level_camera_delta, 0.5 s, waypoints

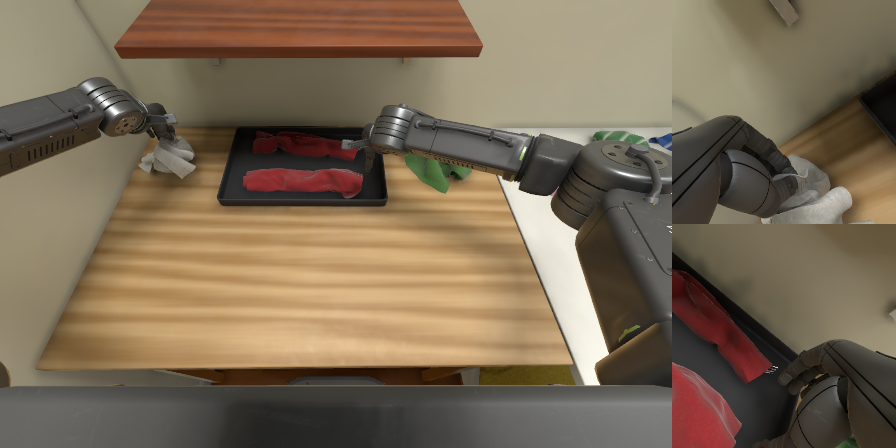R 75 490 507, -8 99 10, 0 -10 100, 54, tips 12 6 105, 18 73 105, 3 72 105, -11 73 102, -24 75 92. L -384 453 527, -3 99 12, 23 13 -97, 0, tips 14 -40 101, 17 -48 105, 4 -47 104, -10 -44 102, -23 -45 92. Base. Head 0 57. Camera 1436, 0 84 54, 100 0 0

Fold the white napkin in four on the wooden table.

R500500500500500500501t500500500i500500500m500500500r500500500l500500500 L502496500501499500500t502482490i500516493m500506497r500500500l500500500 B500500500
